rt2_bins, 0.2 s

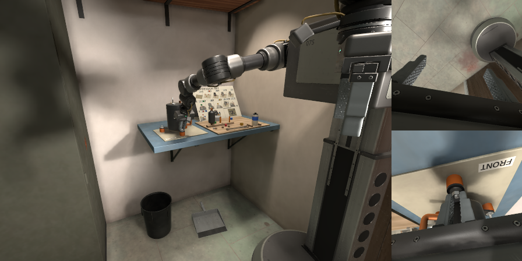R 530 -544 57, 11 -44 -89, 97 25 -1, 13. L 401 301 283, 0 -1 -100, -73 -69 0, 110. Base. Camera 716 525 356, -24 -93 -28, -97 25 -3

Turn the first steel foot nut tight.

0 128 128 128 128 129 50 255 128 128 128 128 128 128 0 128 128 128
